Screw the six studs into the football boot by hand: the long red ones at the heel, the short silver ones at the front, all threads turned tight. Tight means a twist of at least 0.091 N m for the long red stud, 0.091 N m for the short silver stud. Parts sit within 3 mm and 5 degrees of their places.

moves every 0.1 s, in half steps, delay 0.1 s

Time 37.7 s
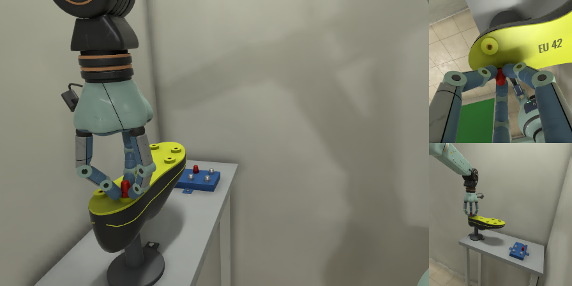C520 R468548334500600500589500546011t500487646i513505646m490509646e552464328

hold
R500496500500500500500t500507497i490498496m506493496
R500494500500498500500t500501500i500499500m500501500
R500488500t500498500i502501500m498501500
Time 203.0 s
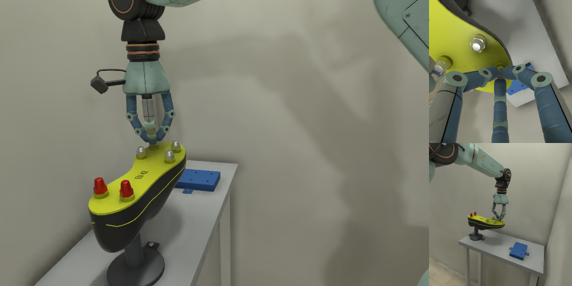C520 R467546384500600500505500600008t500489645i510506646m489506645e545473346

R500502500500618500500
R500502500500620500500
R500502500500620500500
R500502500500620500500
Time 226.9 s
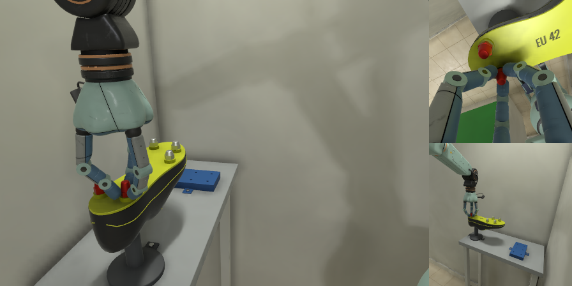C520 R468548334500600500594500534014t500486647i515504647m490510646e552464328

R501478502t500497499
R500472500i502502500m498500500
R500476500t500498500i501503500m497499500
R500488500i500503500
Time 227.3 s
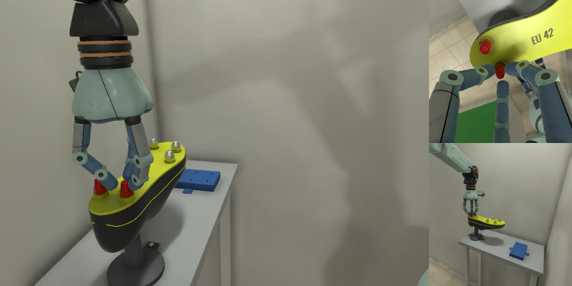C520 R468543334499600500594500534019t500482646i517506646m487511646e553463328

R500496500m497499500
Rm498499501
hold
R500492500t500498500i501502500m497501501
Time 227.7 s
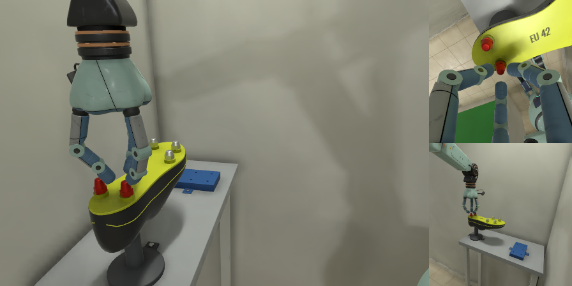C520 R468542334500600500594500534022t500481646i517509646m484510646e553463328

R502474499m498501500
R507454499t500494500i504503500m495503500
R517438498m496502500
R533434498t500493500i506503500m494503500
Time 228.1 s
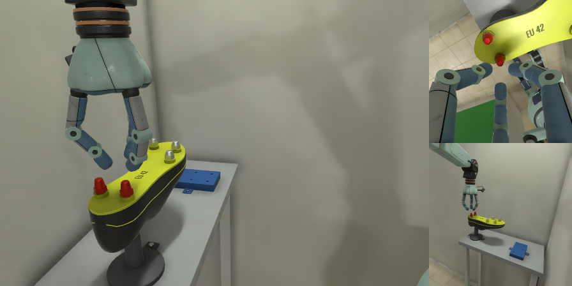C520 R470533334499600500594500534030t500477646i520511646m480512647e556461327

R547434496i505503500
R556444494t500495500i505503500m495503500
R556460494
R547476496
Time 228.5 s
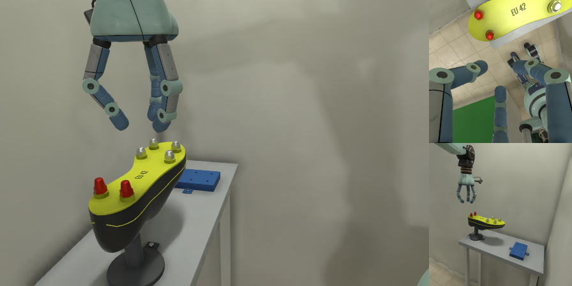C520 R481521333499600500594501534042t500471647i525514646m475515647e568456326

R530488498
R516494500
R506498500
hold
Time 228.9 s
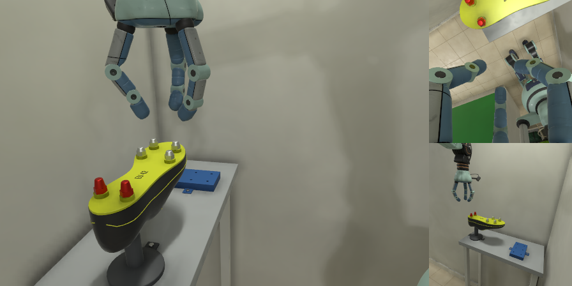C520 R485519333499600500594501534044t500470647i526515647m474515647e572454326

hold
hold
hold
hold
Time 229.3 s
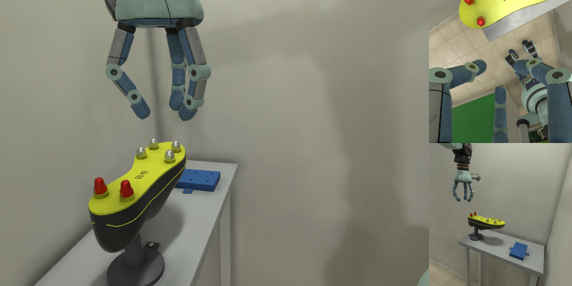C520 R485519333500600500594500534044t500470647i526515647m474515647e572454326

hold
hold
hold
hold
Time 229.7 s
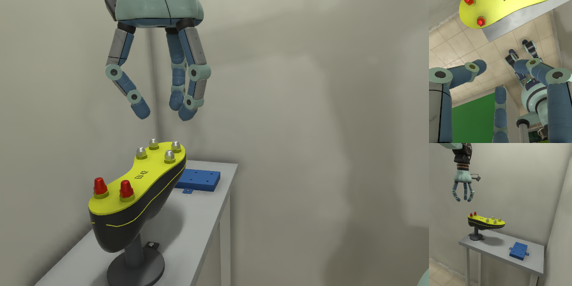C520 R485519333500600500594500534044t500470647i526515647m474515647e572454326

done
